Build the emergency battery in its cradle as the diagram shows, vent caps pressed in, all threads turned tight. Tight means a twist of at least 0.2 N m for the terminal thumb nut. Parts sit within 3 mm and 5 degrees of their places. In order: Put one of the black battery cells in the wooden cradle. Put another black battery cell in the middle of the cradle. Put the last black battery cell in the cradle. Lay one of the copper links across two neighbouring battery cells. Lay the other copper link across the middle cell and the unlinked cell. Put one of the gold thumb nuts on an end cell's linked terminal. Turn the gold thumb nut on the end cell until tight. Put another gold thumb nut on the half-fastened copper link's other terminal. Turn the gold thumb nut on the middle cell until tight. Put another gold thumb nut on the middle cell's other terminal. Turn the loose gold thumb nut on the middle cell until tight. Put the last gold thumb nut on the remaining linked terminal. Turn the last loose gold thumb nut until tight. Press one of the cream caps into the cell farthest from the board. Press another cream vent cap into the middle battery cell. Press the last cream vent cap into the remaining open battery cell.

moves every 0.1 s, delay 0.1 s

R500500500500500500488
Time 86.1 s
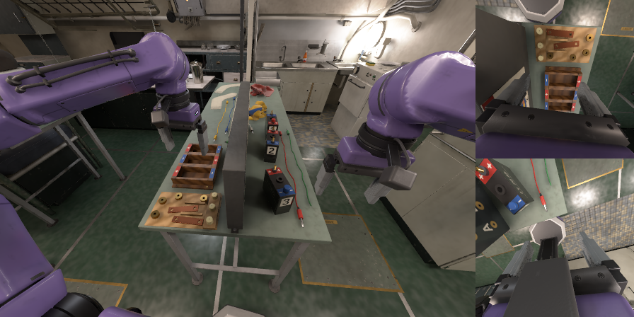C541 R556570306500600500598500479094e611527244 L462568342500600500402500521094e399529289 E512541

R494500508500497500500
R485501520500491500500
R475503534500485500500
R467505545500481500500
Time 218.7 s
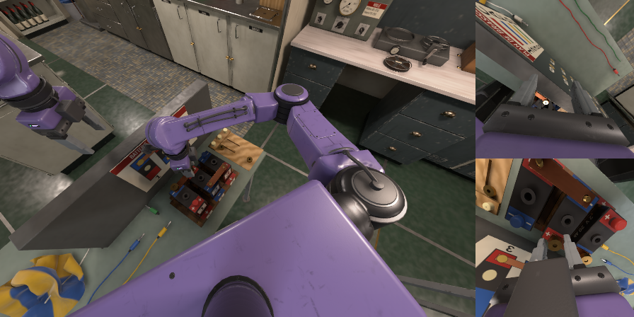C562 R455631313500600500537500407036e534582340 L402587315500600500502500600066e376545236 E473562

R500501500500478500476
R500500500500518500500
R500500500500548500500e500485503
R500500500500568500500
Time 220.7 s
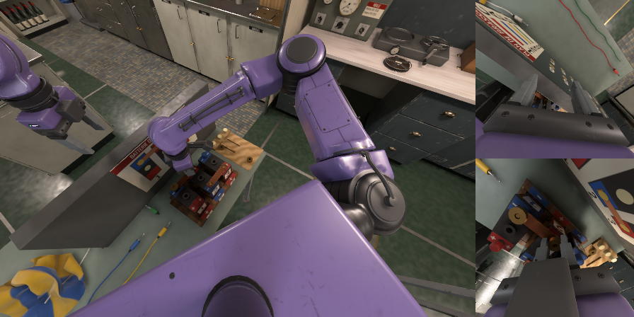C562 R454632313499600500487500599025e530547337 L402587315500600500502500600066e376545236 E473562

R501500500499575499500
R501500500499575499500e490474485
R501500500500574499500e490472483
R501500500500574499500
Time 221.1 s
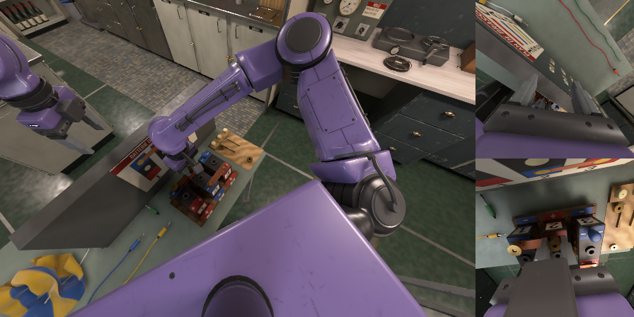C562 R454632313500600500570500572025e526538332 L402587315500600500502500600066e376545236 E473562

R501500500500570499500e489474480
R501500500500550499500
R501500500500522499512
R501500500500483500500
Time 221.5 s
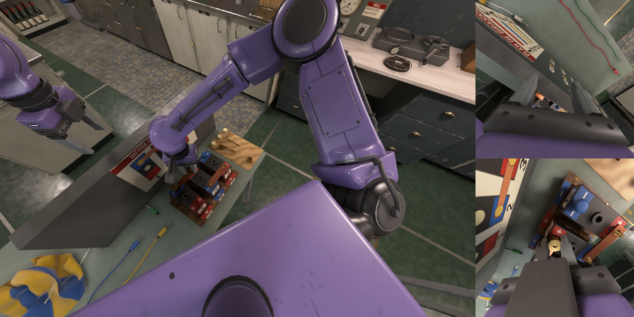C562 R455631313500600500600500506025e524531326 L402587315500600500502500600066e376545236 E473562

R501499500500452500500e508519515
R500499500500432500500
R500500500500426500500e511531521
R500500500500425500500
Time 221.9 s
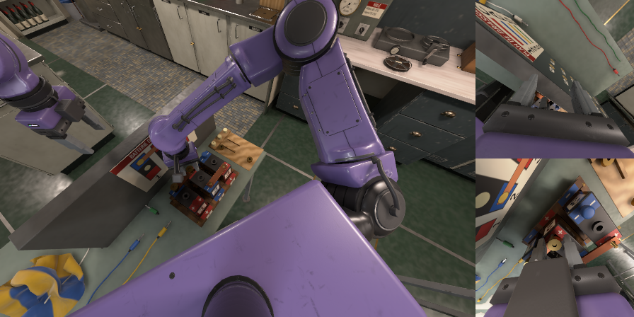C562 R455631312500600500583500556037e526538332 L402587315500600500502500600066e376545236 E473562

R500500500500426500500e508530516
R500500500500426500500
R500500500500426500500e508530513
R500500500500425500500
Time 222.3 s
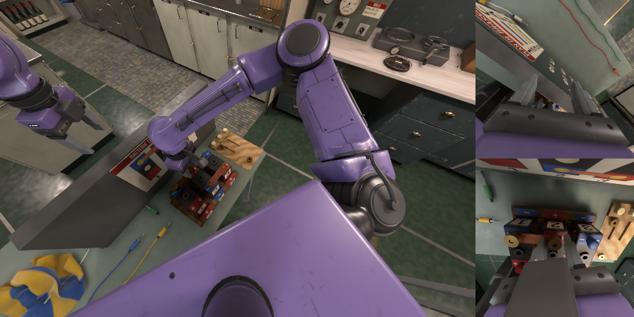C562 R455631313500600500508500600037e529548337 L402587315500600500502500600066e376545236 E473562

R500500500500425500500e506528509
R500500500500425500500
R500500500500426500500e507527507
R500500500500426500500
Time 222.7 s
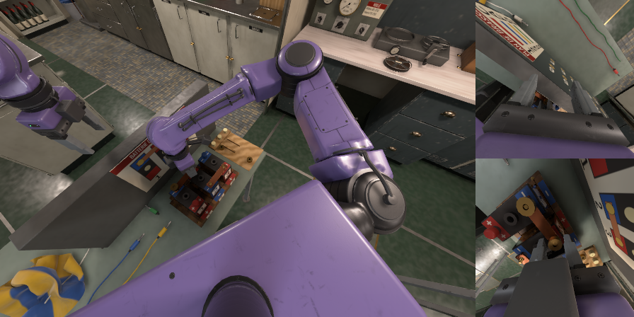C562 R455631313501600500426500568037e531557339 L402587314500600500502500600066e376545236 E473562

R500501500499426500500e506527505
R500500500499425500500e503527503
R500500500499425501500
R500500500500425501500e503526501 Le499501500
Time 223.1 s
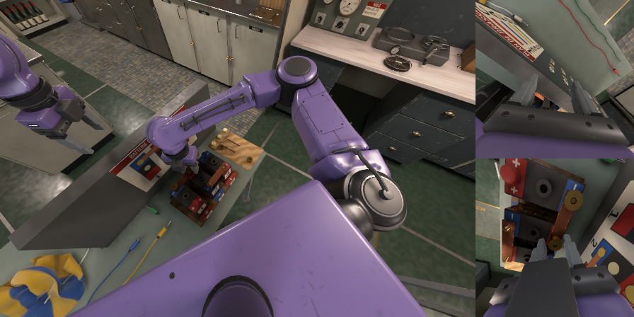C562 R455631313501600500401501484037e533566341 L402586315500600500502500600066e376545236 E473562

R500500500500426501500
R500500499500426500500e500526499
R500500500500426500500
R500500499500425500500e501526498
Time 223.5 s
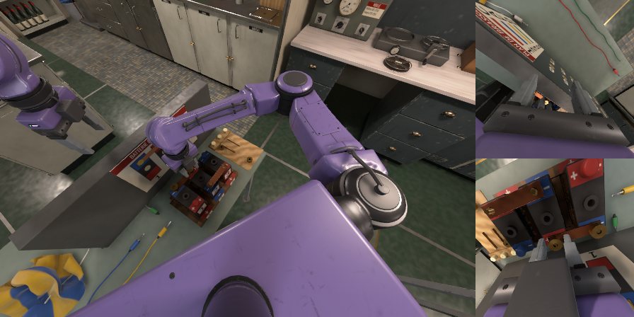C562 R455631313501600500450500413037e533575341 L402587315500600500502500600066e376545236 E473562

R500500500500429501500
R500500500500450500500
R500500500500474500476
hold
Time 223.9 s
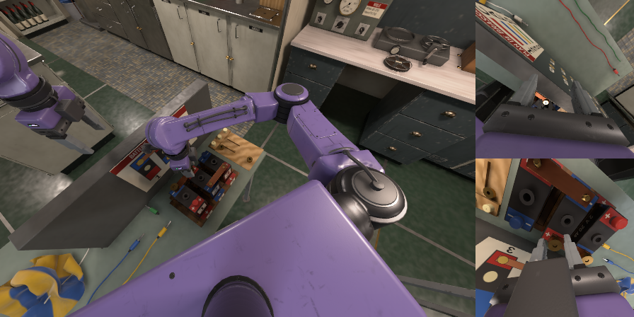C562 R455631313500600500520500402037e534580340 L402587314500600500502500600066e376545236 E473562

hold
R500500500
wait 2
R500500500500525500500e501495501
R500500500500550500500
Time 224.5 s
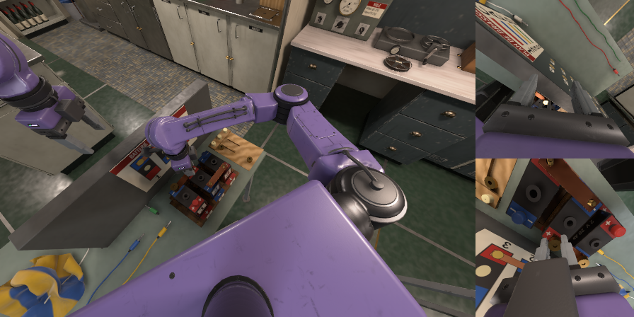C562 R455631313501600500526500403026e533580340 L402587315500600500502500600066e376545236 E473562

R500500500500569500500e499480502
R500500500500572500500
R500500500500573500500e499480501
R500500500500573499500
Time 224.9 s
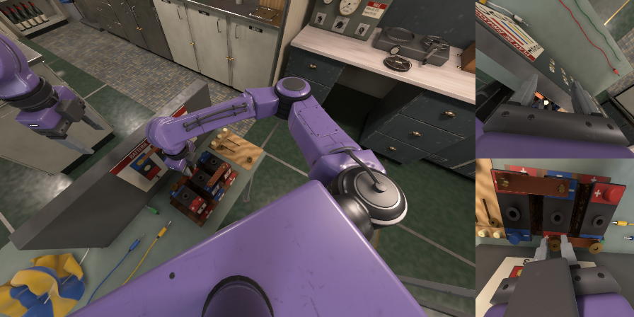C562 R454631313500600500451500413026e533572341 L402587315500600500502500600066e375545236 E473562

R500500501500573499500e496478499
R500500501500573499500
R501500501501574499500e497476498
R501500501501574499500
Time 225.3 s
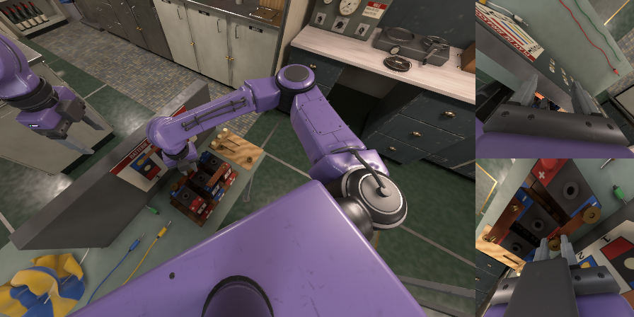C562 R454631313500600499401500483026e533564341 L402587315500600500502500600066e376545236 E473562

R501500501501573499500e495475496
R501500501501573499500e494475495
R501500501500573499500
R501500501500573499500e494475493
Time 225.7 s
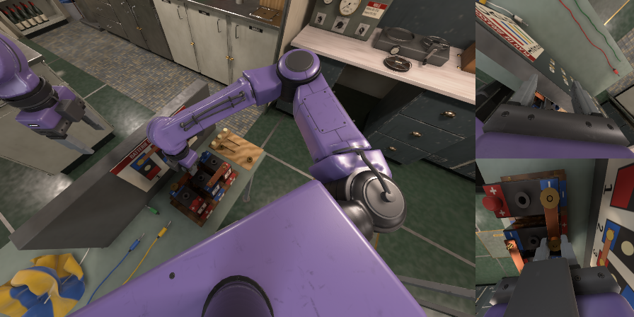C562 R454632313500600500424500565026e531555339 L402587315500600500502500600066e376545236 E473562

R501500500500573500500e494475492
R500500500500573500500
R500500500500574499500e492473489
R500500500500570499500
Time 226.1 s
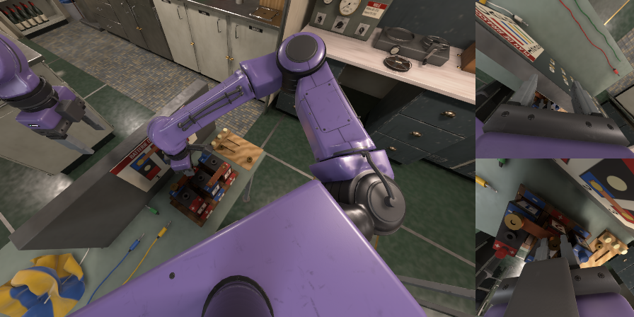C562 R454632313500600500502500600025e529546336 L402587315500600500502500600066e375545236 E473562

R500500500500549499500e495483492
R500500501501526500500
hold
hold
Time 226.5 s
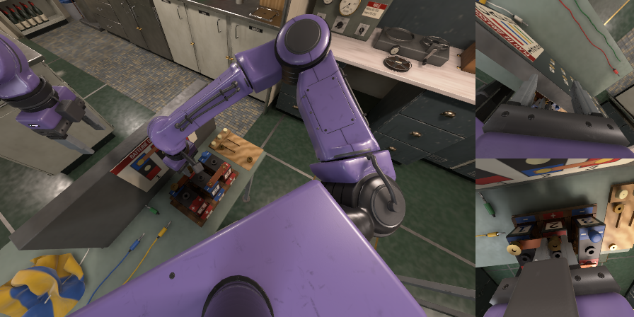C562 R455632313500600500553500585026e528542334 L402587315500600500502500600066e376545236 E473562

R501500500500501500500
R501500500500505500500
R501500500500526500500e497491495
R501500500500546500500
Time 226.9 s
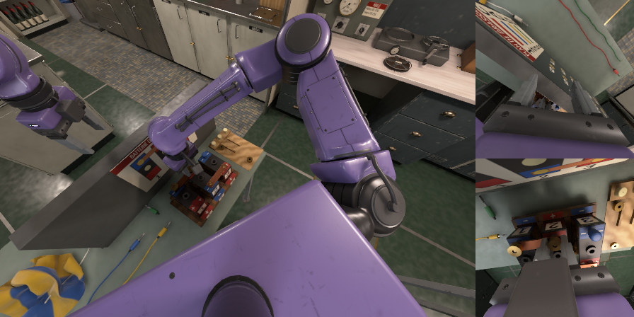C562 R455632313500600500556500583026e528541333 L402587315500600500502500600066e376545236 E473562

R500500501500543500500
hold
hold
hold
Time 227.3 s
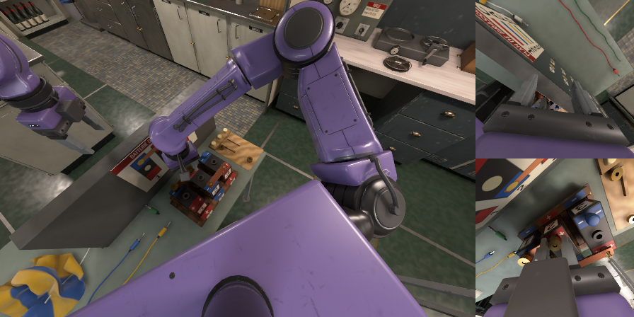C562 R455632313500600500585500553026e526537331 L402587315500600500502500600066e376545236 E473562

hold
R501500500500525500500e497492494
R501500500500546500500
R501500501500545500500e493484487
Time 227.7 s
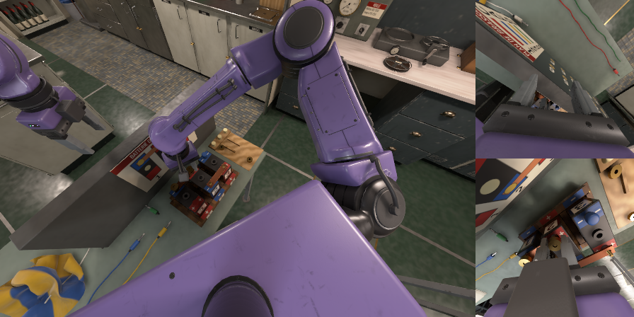C562 R455632312500600500592500540025e525534329 L402587315500600500502500600066e376545236 E473562

hold
R501499501500509500500
hold
hold
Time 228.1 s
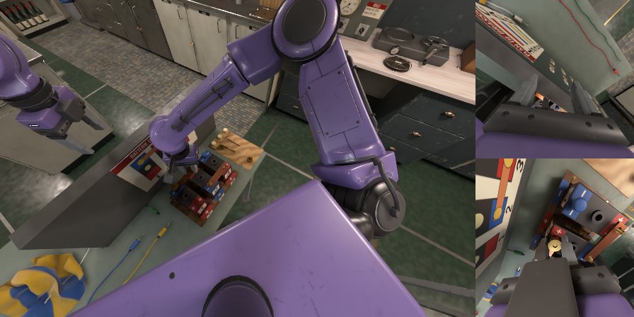C562 R455632313500600500599500511026e524532327 L402587315500600500502500600066e376545236 E473562

R501499500500475500510e504510508
R501499500500450500500e508520515
R501500500500430500500e510528520
R500501501500427500500e509529518
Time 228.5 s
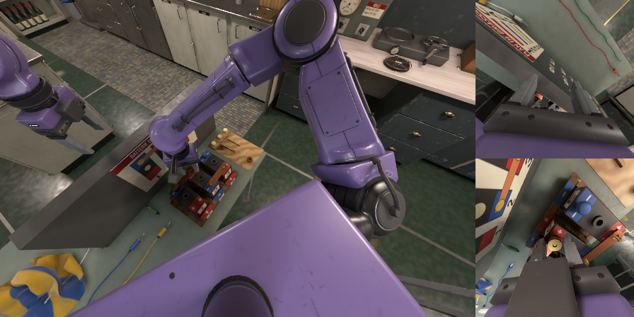C562 R455632313500600500590500544036e526537331 L402587315500600501502499600066e376545236 E473562

R500500501500426500500e509529516
R499500500500426500500
R500500499500425500500e508529513
R500500499500430500500
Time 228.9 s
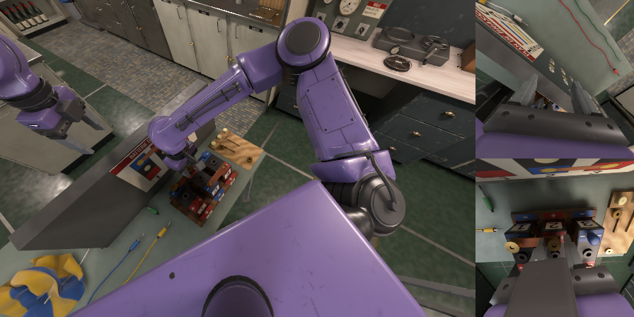C562 R455631313500600500522500598036e529546336 L402587314500600500502500600066e376545236 E473562

R500500500500450500500
R500500501500475500476
R500500500
R500500499500499500500
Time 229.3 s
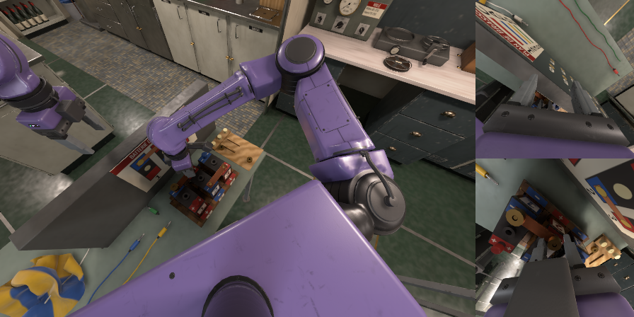C562 R454632312501600500468500595025e530551338 L402587314500600500502500600066e375545236 E473562

hold
hold
hold
R500500500500526500500e499494498
R500500500500551500500
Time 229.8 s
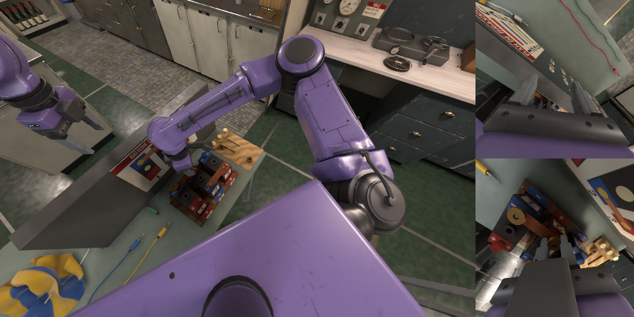C562 R455632313501600500467500595025e530551338 L402587315500600500502500600066e375545236 E473562

R500500500500571500500e494475490
R500500500500570500500e494474489
R500500500500550500500
R500500500500526500500
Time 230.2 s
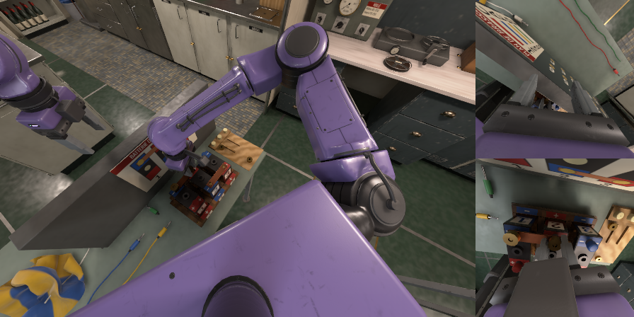C562 R455632313500600500542500591026e528543334 L402587315500600500502500600066e376545236 E473562

hold
hold
hold
R501499500500501500511
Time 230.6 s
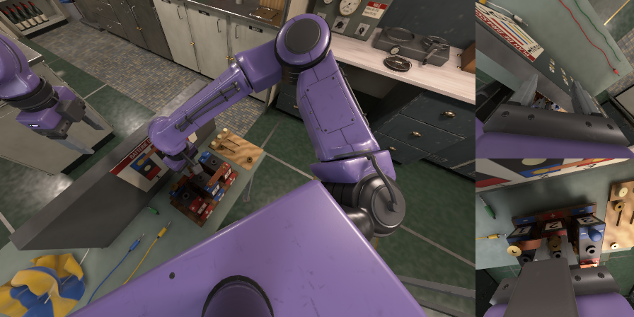C562 R454632312500600500553500585026e528542334 L402587315500600500502500600066e376545236 E473562

hold
hold
R500500500
R500498500
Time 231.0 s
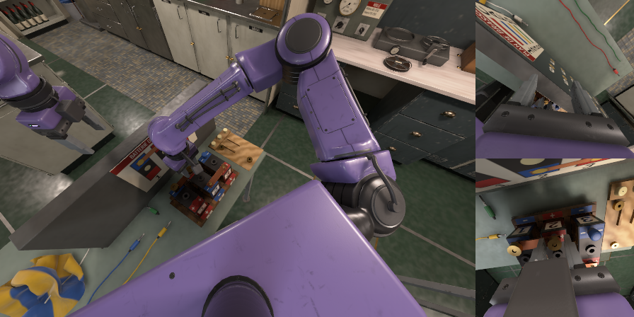C562 R455632313500600500554500584037e528542334 L402587315500600500502500600066e376545236 E473562

R501486501500499500500
R504473502500496500500e512489499
R515465507500486500500e526490503
R528468512500475500506e539496508
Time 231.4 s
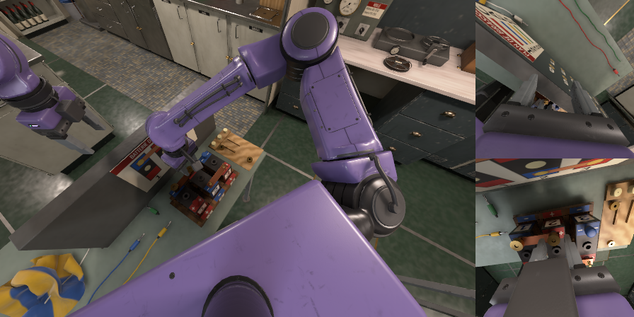C562 R456624313500600500549500587037e532539334 L402587315500600500502500600066e376545236 E473562

R543479519500463500500e553507513
R552491525500454500500e561517514
R558502528500449500500e566525511
R559509527500448499500e567530507
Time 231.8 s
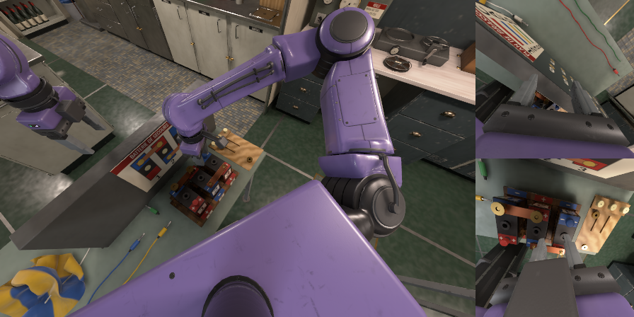C562 R470619320500600500510500600037e546541337 L402587315500600500502500600066e376545236 E473562

R559515526500448499500e566533501
R558519526500448499500e564535495
R556524526500450499500e562534489
R554529525500452499500e555534485
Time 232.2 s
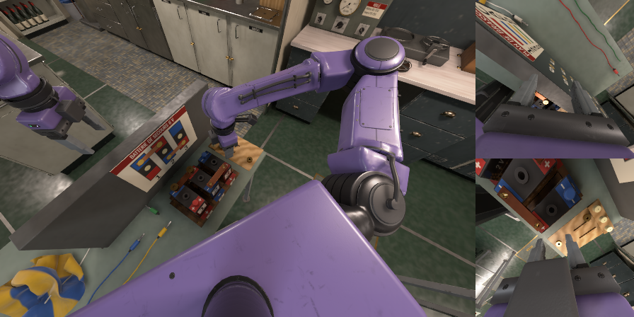C562 R492625330500600500444500583043e575555337 L402587315500600500502500600066e376545236 E473562

R550536522500456499500
R545543520500461499500
R535551515501469500500
R525554511501478500500
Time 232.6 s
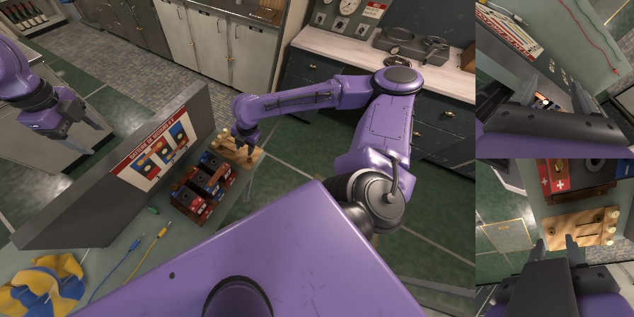C562 R506637337500600499414501550043e587563333 L402587315500600500502500600066e375545236 E473562

R514549506501487500500
R507538503
R502522500500498500500e498509501
R500510500e500508500
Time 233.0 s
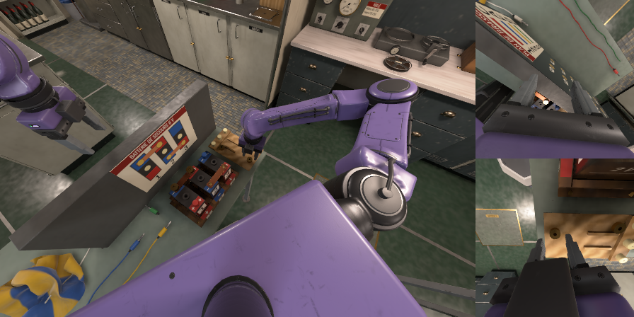C562 R512654339500600500407500536043e590570331 L402587314500600500502500600066e376545236 E473562

Re500504500
R500500500
hold
hold
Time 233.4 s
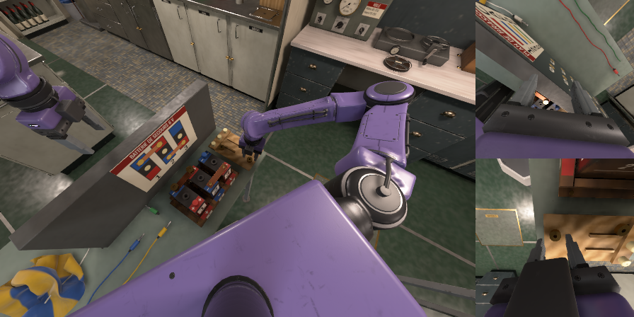C562 R512654339500600500407500536043e590571331 L402587315500600500502500600066e376545236 E473562

hold
R499509500
R499518500
R499524499
R500522500
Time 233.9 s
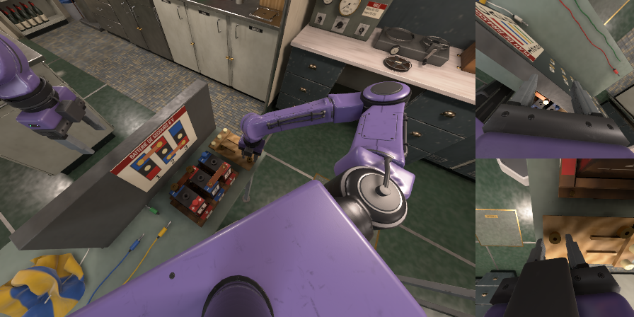C562 R511659339500600500407500536043e588572332 L402587315500600500502500600066e375545236 E473562

R500514500
R501507500501500500470
hold
hold
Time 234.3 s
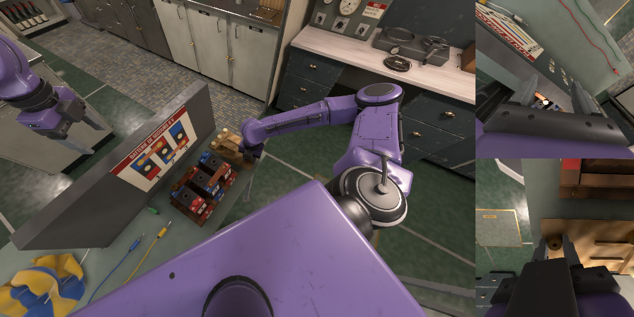C562 R511663339500600500407500536026e588573332 L402587314500600500502500600066e376545236 E473562

hold
R500498500500499500500
R499486500500492500500
R498470499500483500500
R496454496500469500500
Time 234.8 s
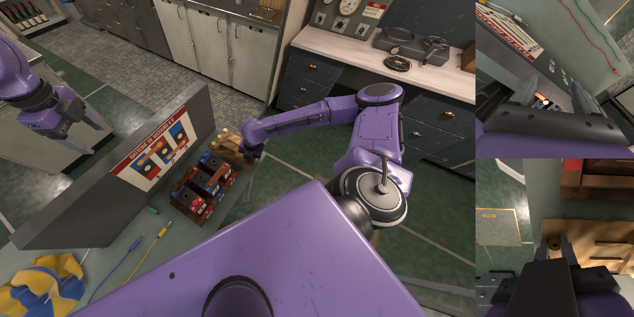C562 R511661339500600501405500532026e589572331 L402587314500600500502500600066e376545236 E473562

R493445492499458500500e507486496
R489442487499449500500e502486498
R483443483499446500500e494486503
R477447477500445500500
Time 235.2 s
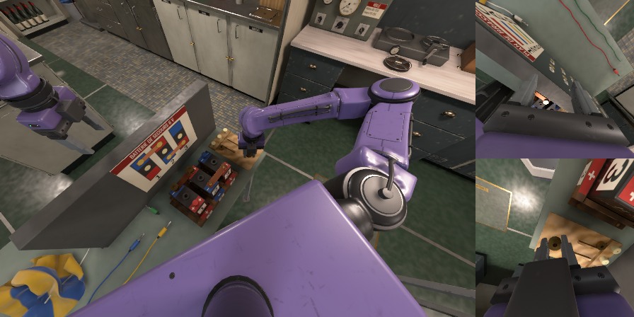C562 R509644337500600500400500490026e590568331 L402587315500600500502500600066e375545236 E473562

R472452472500445499500
R467458466500445499500
R464465462500445500500e459484517
R461472459499445500500e454489518
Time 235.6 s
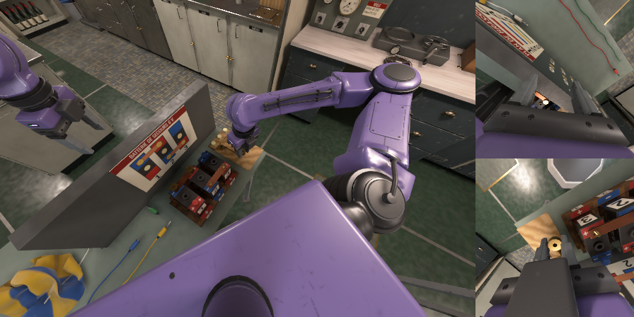C562 R499625326501600501434501425026e579559336 L402587315500600500502500600066e376545236 E473562

R459477457499445500500e447493517
R458482457499445500500e443495515
R457487456499446501500e440499511
R461496460499451501500e443506507
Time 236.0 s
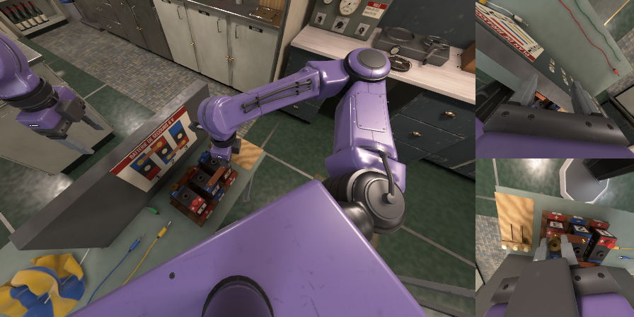C562 R485617311501600501495501400026e560557341 L402587315500600500502500600066e376545236 E473562

R467505465499457501500e450513504
R478517477500466501500
R488525487500474501500
R496524496500484501500
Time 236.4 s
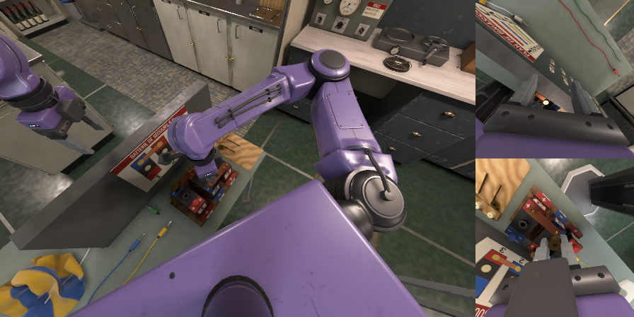C562 R474620300501600501544500410026e546563343 L402587315500600500502500600066e376545236 E473562

R499517499
R500508500
hold
R500501500
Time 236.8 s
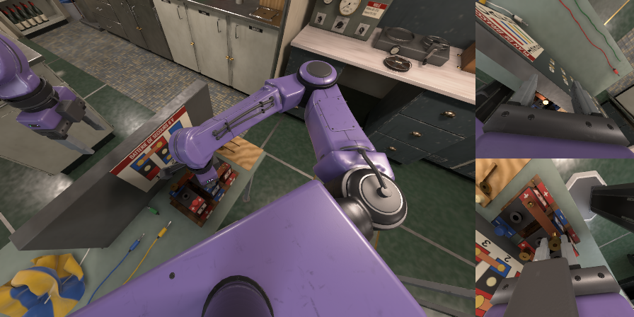C562 R473625300500600500553500415026e545566343 L402587314500600500502500600066e375545236 E473562

hold
hold
hold
hold
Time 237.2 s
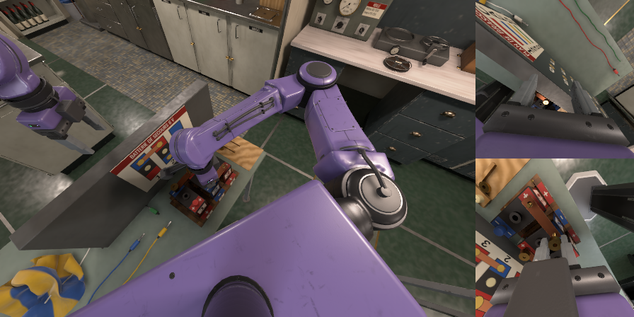C562 R473626300500600500553500415026e545566343 L402587315500600500502500600066e376545236 E473562

hold
R500502500
R501504501499500499500
R501507501
R501509501
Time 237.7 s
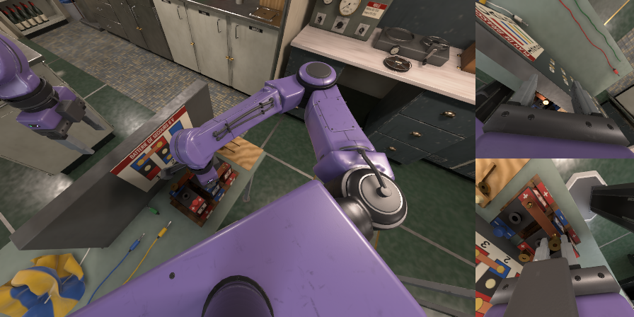C562 R474626300500600500553500415026e545567343 L402587315500600500502500600066e376545236 E473562

R500511500
R500512499
R500509500
Re501508500
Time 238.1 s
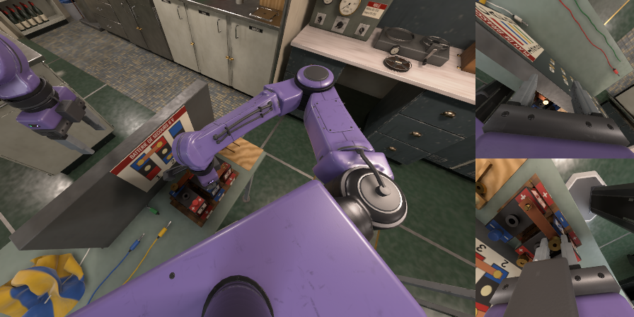C562 R474631300501600500553499415026e545569343 L402587315500600500502500600066e376545236 E473562

hold
hold
hold
R500501501501525500500
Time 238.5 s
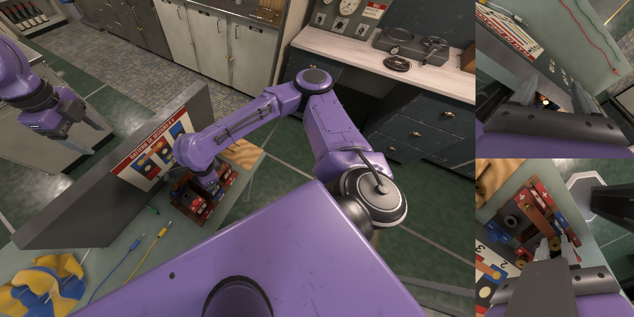C562 R474631300501600500553499415026e545571343 L402587315500600500502500600066e375546236 E473562

R500501501501550500500e499483500
R500501501501570500500
R500501501500575500500e499478499
R500501501500575500500
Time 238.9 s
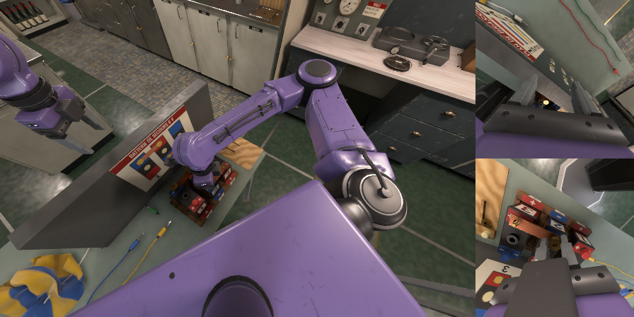C562 R473630300500600500487500401026e545563343 L402586315500600500502500600066e376545236 E473562

R500501501500575499500e496476497
R501501501500575499500e496476496
R501501501500575499500
R501501501501575499500e494474494
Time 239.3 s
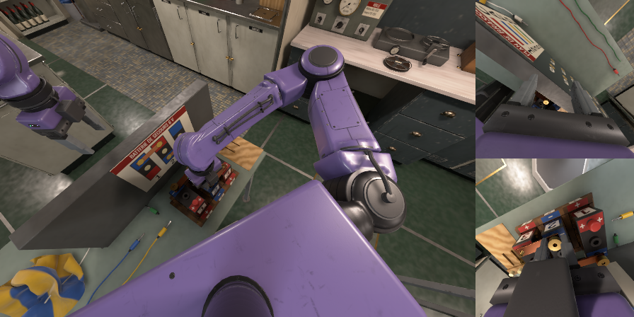C562 R474631300500600499414499449026e544555342 L402587315500600500502500600066e376545236 E473562

R501501501501575499500
R501501501500575499500e493475492
R501501501500575499500
R501501501500574499500e493475490
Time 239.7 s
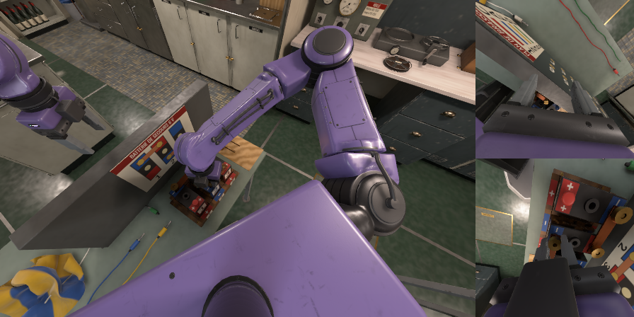C562 R474631300500600500407500535026e542546339 L402587315500600500502500600066e376545236 E473562

R501501501500574499500
R501501501500575499500e491473487
R501501500500575499500e490472485
R501501500500575499500
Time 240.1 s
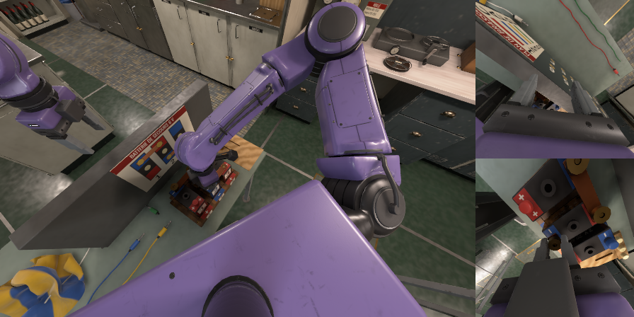C562 R474631300500600500470500595026e540537335 L402587315500600500502500600066e376545236 E473562

R501501500500574499500e488471480
R501501500500575499500e487471478
R501501500500575499500
R500500500500575499500e485471473
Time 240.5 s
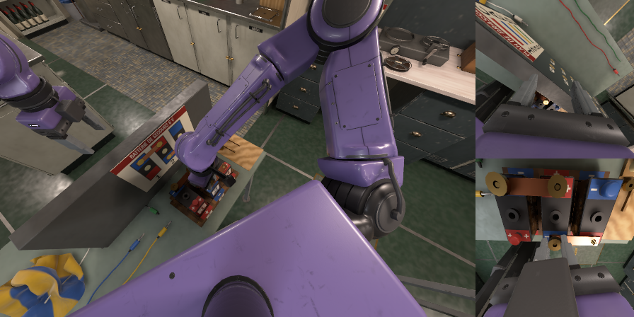C562 R474631300500600500546500589026e537529329 L402587315500600500502500600066e376545236 E473562

R500500500501570499500
R500500501501549499500
R500500501501522500511e496492491
R500500501500484500500
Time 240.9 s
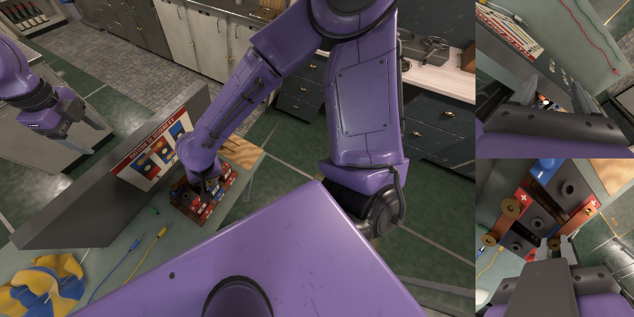C562 R474631300500600500594500533032e532519320 L402587315500600500502500600066e376545236 E473562

R500500501500454500500e509519521
R501500501500435500500
R501500500500429500500e512529526
R500500499500428500500
